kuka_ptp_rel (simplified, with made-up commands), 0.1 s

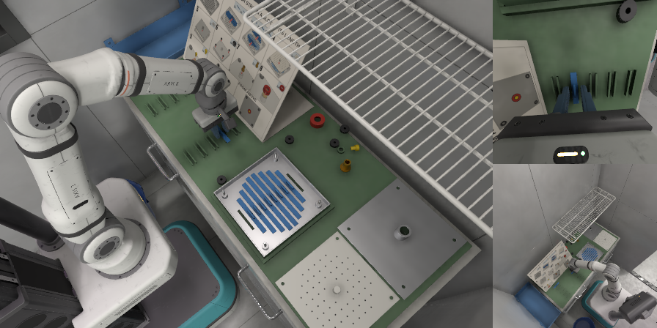R joints -10 12 122 0 46 -80, 465 75 37, 0 1 -100, -100 -1 0, 22. Torso joints 358. Base. Camera 262 -434 868, 21 41 -89, 80 -60 -9

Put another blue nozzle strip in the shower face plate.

GRIP(0.0)
